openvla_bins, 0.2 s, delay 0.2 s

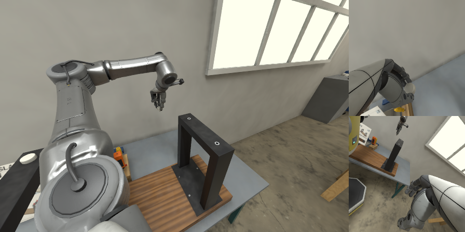R 523 323 -58, 0 86 50, -15 -50 85, 68, tips 12 8 134, 24 93 135, 7 93 135, -12 94 131. L -87 -55 686, -4 87 49, 55 43 -71, 25, tips 15 -29 134, 26 -70 135, 7 -69 135, -11 -46 60. Base. Head 45 30. Camera 1414, 0 -87 -50

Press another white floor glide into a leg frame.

128 128 128 128 128 128 168 128 128 128 128 128 128 128 128 128 128 128 128 159 127 106 129 147 139 24 128 128 128 128 128 128 128 128 128 128 128 128 128 128 128 128 128
